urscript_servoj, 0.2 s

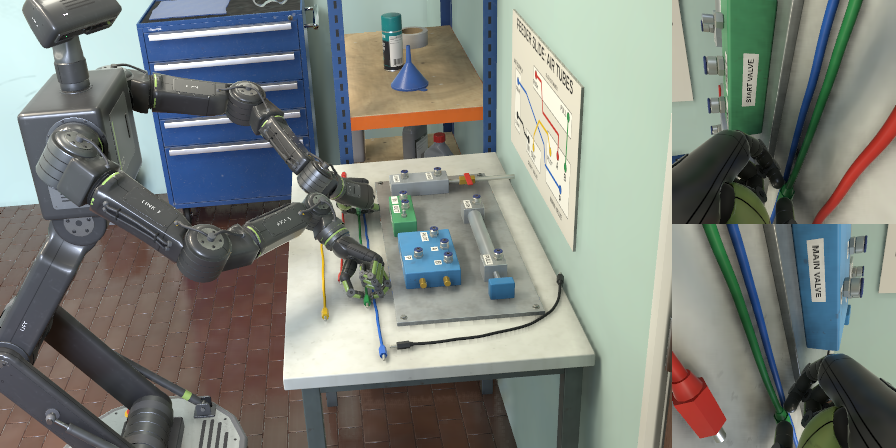R joints 54 22 -69 74 5 -89 33, 596 -243 826, -5 -70 -72, 100 -1 -7, 1, tips 17 37 105, 18 62 106, 6 45 64, -10 43 57, -22 41 52. L joints 76 13 -108 68 34 -84 54, 600 180 826, -4 70 -71, -100 2 7, 1, tips 18 -37 105, 19 -61 105, 6 -45 64, -10 -43 57, -22 -42 52. Torso joints 426. Base. Camera 563 -1787 1802, -1 89 -46, 100 -3 -8
servoj([0.9482, 0.3791, -1.2042, 1.2884, 0.0792, -1.5603, 0.5740]) # right
rq_move(252) # right
set_thumb([0.017, 0.037, 0.105]) # right
set_index([0.018, 0.062, 0.106]) # right
set_middle([0.006, 0.045, 0.064]) # right
set_ring([-0.010, 0.043, 0.057]) # right
set_little([-0.022, 0.041, 0.052]) # right
servoj([1.3349, 0.2250, -1.8810, 1.1797, 0.5916, -1.4692, 0.9473]) # left
rq_move(251) # left
set_thumb([0.018, -0.037, 0.105]) # left
set_index([0.019, -0.061, 0.105]) # left
set_middle([0.006, -0.045, 0.064]) # left
set_ring([-0.010, -0.043, 0.057]) # left
set_little([-0.022, -0.042, 0.052]) # left
set_torso([0.426])
set_base([0.000, 0.000, 0.0000])

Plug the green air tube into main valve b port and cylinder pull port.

servoj([0.9531, 0.3467, -1.2591, 1.2374, 0.0184, -1.5942, 0.5586]) # right
rq_move(255) # right
set_thumb([0.018, 0.040, 0.104]) # right
set_index([0.019, 0.058, 0.105]) # right
set_middle([0.006, 0.045, 0.063]) # right
set_little([-0.022, 0.041, 0.051]) # right
servoj([1.3190, 0.1695, -1.9244, 1.1143, 0.5661, -1.5160, 0.9108]) # left
rq_move(254) # left
set_thumb([0.019, -0.041, 0.103]) # left
set_index([0.019, -0.058, 0.105]) # left
set_ring([-0.010, -0.043, 0.056]) # left
set_little([-0.022, -0.042, 0.051]) # left
set_base([0.000, 0.000, -0.0001])
